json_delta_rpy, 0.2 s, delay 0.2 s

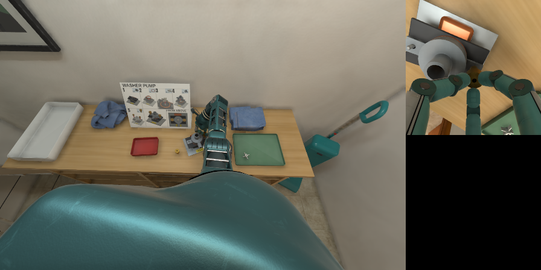R 515 210 121, 1 -1 -100, 62 -78 1, 14, tips 0 -14 152, 14 8 154, -14 8 154. Base. Camera 92 29 885, 45 21 -87, 41 -91 0

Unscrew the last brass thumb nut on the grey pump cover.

{"arm": {"position": {"x": 0.1, "y": -0.1, "z": -0.3}, "rotation": {"roll": 0.2, "pitch": -0.2, "yaw": -24.0}, "grip": 0.08, "index": {"index_x": -1.4, "index_y": -0.9, "index_z": -1.1}, "middle": {"middle_x": 1.4, "middle_y": -0.9, "middle_z": -0.9}}}
